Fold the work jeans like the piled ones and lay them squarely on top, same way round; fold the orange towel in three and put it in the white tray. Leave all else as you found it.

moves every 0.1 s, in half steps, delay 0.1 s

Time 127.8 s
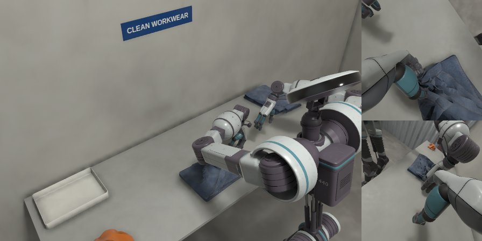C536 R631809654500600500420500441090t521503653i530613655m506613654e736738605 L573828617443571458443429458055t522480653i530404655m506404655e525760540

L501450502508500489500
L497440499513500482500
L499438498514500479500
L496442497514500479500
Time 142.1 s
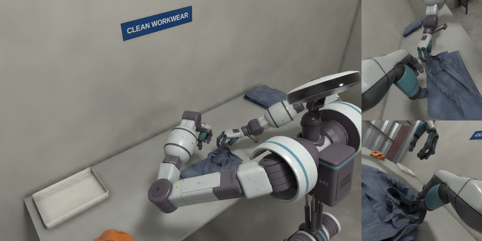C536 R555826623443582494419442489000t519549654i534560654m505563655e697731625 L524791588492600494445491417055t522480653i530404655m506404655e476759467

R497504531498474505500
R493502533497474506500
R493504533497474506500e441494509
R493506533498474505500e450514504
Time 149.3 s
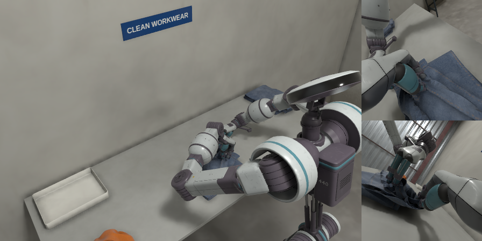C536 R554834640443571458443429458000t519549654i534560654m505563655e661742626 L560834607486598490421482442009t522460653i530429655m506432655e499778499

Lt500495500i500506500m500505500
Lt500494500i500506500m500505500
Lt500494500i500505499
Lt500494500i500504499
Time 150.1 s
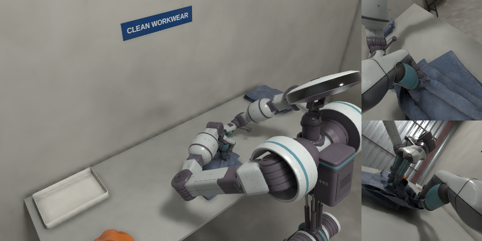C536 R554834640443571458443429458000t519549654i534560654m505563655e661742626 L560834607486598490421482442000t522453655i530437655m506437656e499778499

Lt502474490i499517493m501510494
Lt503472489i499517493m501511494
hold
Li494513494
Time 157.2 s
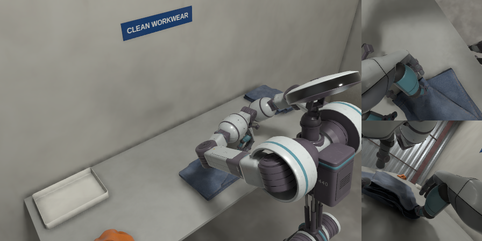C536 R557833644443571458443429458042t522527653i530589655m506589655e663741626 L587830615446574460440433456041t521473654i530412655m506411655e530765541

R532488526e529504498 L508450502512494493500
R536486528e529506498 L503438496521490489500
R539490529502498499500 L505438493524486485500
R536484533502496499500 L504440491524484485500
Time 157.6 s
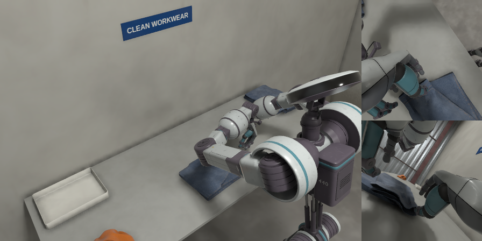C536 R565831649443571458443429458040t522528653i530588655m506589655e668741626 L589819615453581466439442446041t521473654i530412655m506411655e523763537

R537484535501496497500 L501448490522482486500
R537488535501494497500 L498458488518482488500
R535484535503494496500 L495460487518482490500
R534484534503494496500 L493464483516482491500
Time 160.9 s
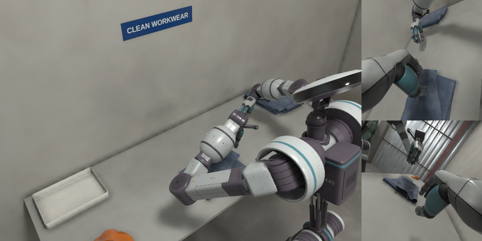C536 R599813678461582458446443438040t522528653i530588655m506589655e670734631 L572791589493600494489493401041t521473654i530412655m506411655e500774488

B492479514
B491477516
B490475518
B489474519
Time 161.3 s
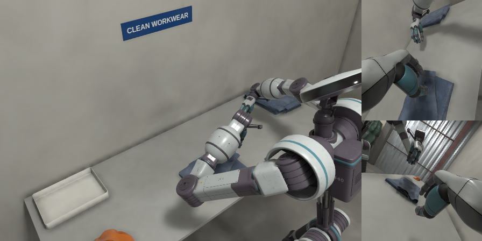C536 R600814679463582456449443436040t522528653i530588655m506589655e672735636 L577791589493600494493493400041t521473654i530412655m506411655e509774485

B489472520
B488470521
B488468522
B487466523
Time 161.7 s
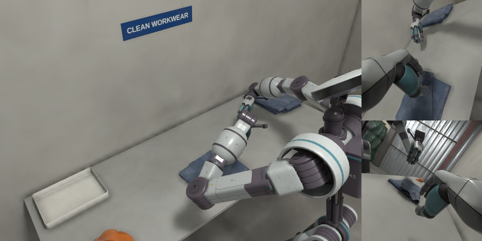C536 R600814680466582454452443433040t522528653i530588655m506589655e675734640 L582791589493600494498493400041t521473654i530412655m506411655e518774482

B486465524
B486464526
B486463526
B485462527
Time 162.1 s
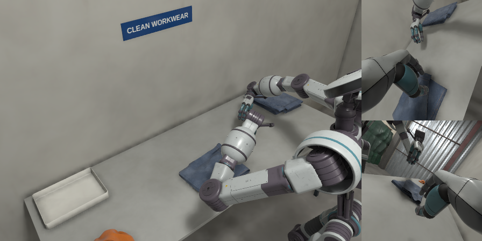C536 R601814682469582452458443430040t522528653i530588655m506589655e679735649 L590791590494600493506493400041t521473654i530412655m506411655e537774478

B485461527
B485459528
B484459529
B484458530
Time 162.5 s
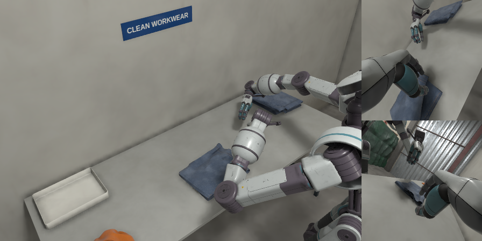C536 R601814684473582449463443427040t522528653i530588655m506589655e682734657 L598791592495600493514493401041t521473654i530412655m506411655e554774475

B484458530
B484458529
B483458529
B483457530
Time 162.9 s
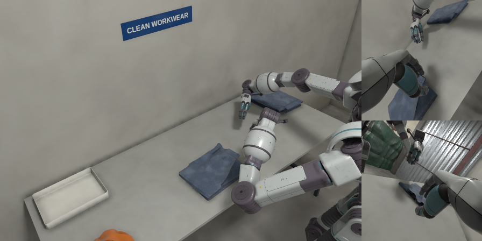C536 R602814686478582447470443424040t522528653i530588655m506589655e684735666 L606791594495600492522493403041t521473654i530412655m506411655e573774474

B484457530
B484457530
B484458529
B484458529
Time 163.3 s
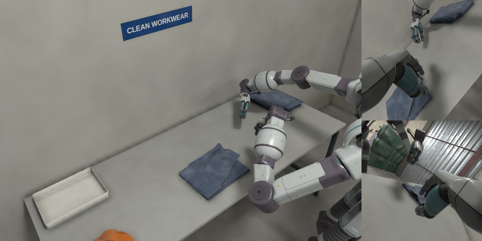C536 R602814688482582446477443421040t522528653i530588655m506589655e686735676 L615791597496600492531493405041t521473654i530412655m506411655e592774474

B484459529
B484459529
B484460528
B485461527
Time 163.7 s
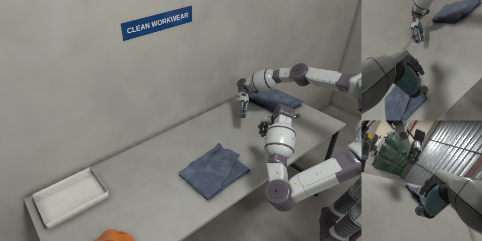C536 R602814690487582444483443420040t522528653i530588655m506589655e686735685 L622791600497600491539493408041t521473654i530412655m506411655e610774476

B486463526
B486464526
B486465525
B487466524
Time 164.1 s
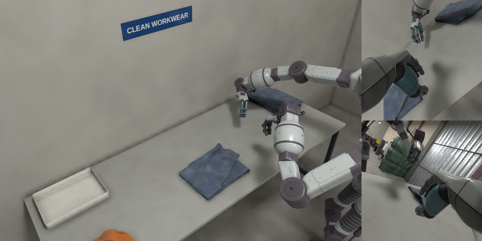C536 R602814692491582443489443419040t522528653i530588655m506589655e686735691 L628791603497600491545493411041t521473654i530412655m506411655e622774478

B487467522
B488469521
B488471521
B489472520
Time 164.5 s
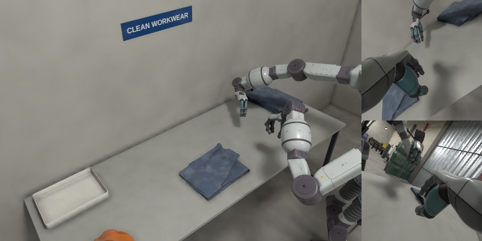C536 R602814694495582443495443418040t522528653i530588655m506589655e686735700 L635791607498600491551493414041t521473654i530412655m506411655e639774483

B490474518
B491476516
B491479515
B492481514
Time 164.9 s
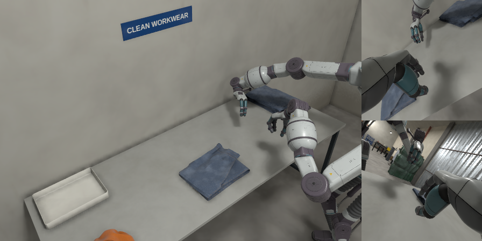C536 R601814695498582443499443418040t522528653i530588655m506589655e685734705 L639791610498600491556493417041t521473654i530412655m506411655e649774486

B493482513
B494484511
B495487509
B496489507
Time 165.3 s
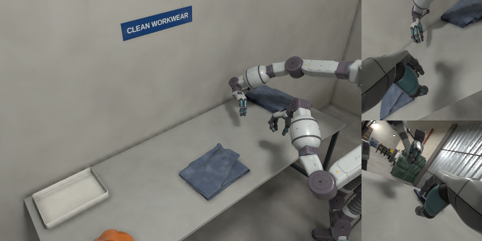C536 R601814695500582443502443418040t522528653i530588655m506589655e684735709 L641791613499600491559493419041t521473654i530412655m506411655e655774488

B496491506
B497494505
B498496503
hold
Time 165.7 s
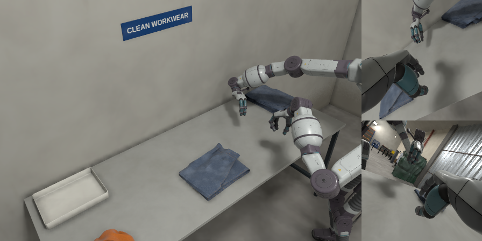C536 R601814696501582443503443418040t522528653i530588655m506589655e684735710 L643791614499600491560493420041t521473654i530412655m506411655e658774490

hold
hold
R499500498t500498500i500503500m500502500 L497502499500498500500t500502500i500498500m500498500
R498500496500502500500t500494500i500506500m500506500 L496504500501496502500t500505500i500495500m500495500
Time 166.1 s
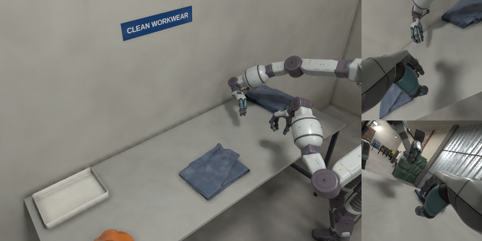C536 R601814696501582443503443418040t522528653i530588655m506589655e684735711 L642791614499600491560493420041t521473654i530412655m506411655e658774490

R498502492499504498500t500491500i500509500m500509500 L494506501504494503500
R497504490498506496500t500491500i500508500m500508500 L492510502505492504500
R495506487498506496500 L486514503506488506500
R494508481498508496500 L481518503507484510500
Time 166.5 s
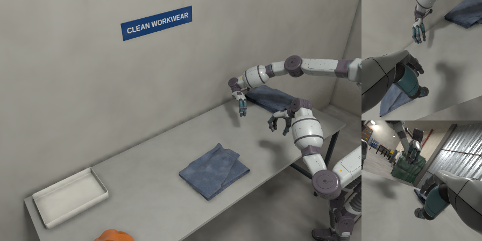C536 R600814694501582442500442418059t521518653i530598655m506598655e685734711 L641793614497600493564497423050t521477654i530407655m506407655e660776489

R491510475498510496500 L479522503510480510500
R492510473497512495500 L477526503511478512500
R490510469496514493500 L472528504512476514500
R490512469496516493500 L469530506512472514500
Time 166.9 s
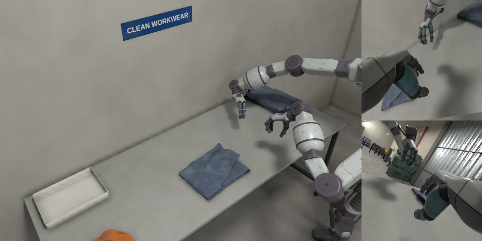C536 R599816689499581441492441420062t521517653i530599655m506599655e687734713 L636798615490600499574507434050t521477654i530407655m506406655e665782488

R489514467494516494500 L469532506513472516500
R489514467494516494500 L469534506513472516500
R490514465496516493500 L469534506515470515500
R488512466497516495500 L467534507515470515500
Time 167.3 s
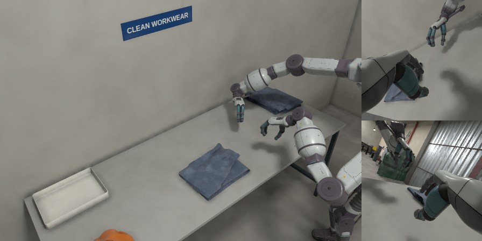C536 R596819683497579439481439423062t521517653i530599655m506599655e689734715 L630803616481598505584518449050t521477654i530407655m506406655e670788489

R491512466497516495500 L467534507513472516500e529534516
R491514466496516493500 L470534507513472516500e528532519
R489514467494516494500 L470534507513470516500e530534525
R488514466494514494500 L470534507513470516500
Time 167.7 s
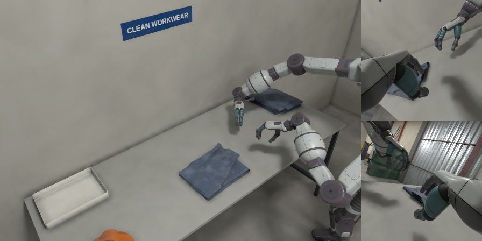C536 R593822674494578437468439428062t521517653i530599655m506599655e691734717 L622811618469595510590533472050t521477654i530407655m506406655e678797494

R491514466496516493500e505500504 L467534507513470516500
R488512466496516493500e505496504 L467534507513470516500
R489512467497516495500 L467534507513470516500
R490518465496514493500 L468538508513470516500
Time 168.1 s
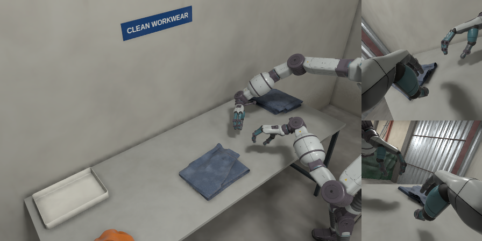C536 R591824667491576436457439434062t521517653i530599655m506599655e692735718 L615817620457590512590543495050t521477654i530407655m506406655e684804501

R488512466496516493500 L466534509514470517500
R488510466497516495500 L468534508513472516500
R491514466497516495500 L470534507513472516500e518520550
R491512466494516494500 L468532508513470516500e515516553
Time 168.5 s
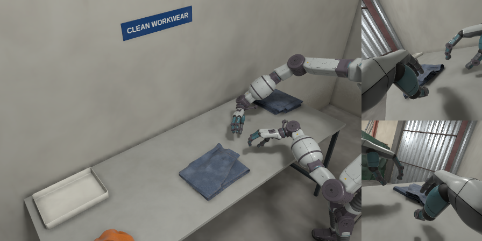C536 R588827660487575435448440440062t521517653i530599655m506599655e693736718 L608824621446584510584552517050t521477654i530407655m506406655e689810511

R492514468494514494500 L471532509512472514500e514514554
R491512471497512495500 L473530510509476513500
R493510474498512496500 L479526507508478511500
R493506479498510496500 L480520504507482510500
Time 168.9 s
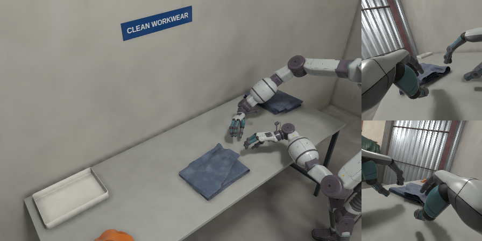C536 R586830654485574434440440447062t521517653i530599655m506599655e693738718 L602830623438578507575557535050t521477654i530407655m506406655e691812519

R496506484498508496500 L484516504507486508500
R495504487499506498500 L489514504506488506500
R498504492499504498500 L492510502
R499502494 L495506503501496502500
